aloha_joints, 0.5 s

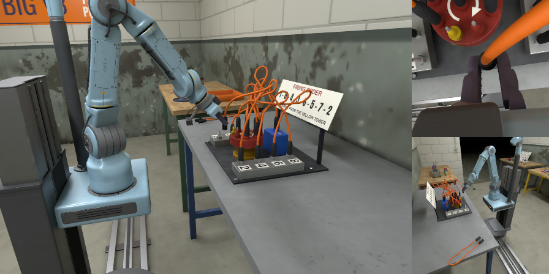R joints 59 9 67 140 66 -13 -59, 474 13 1019, 66 0 -75, 1 -100 1, 17. Torso joints 488. Base. Camera 195 -924 1297, 21 92 -33, 97 -23 -3
[1.037, 0.152, 1.163, 2.444, 1.150, -0.235, -1.038, 0.24, 0.488, 0.000, 0.000, 0.000]

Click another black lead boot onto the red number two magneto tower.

[0.842, 0.188, 1.031, 2.349, 1.454, -0.288, -1.289, 0.01, 0.487, 0.000, 0.000, 0.000]
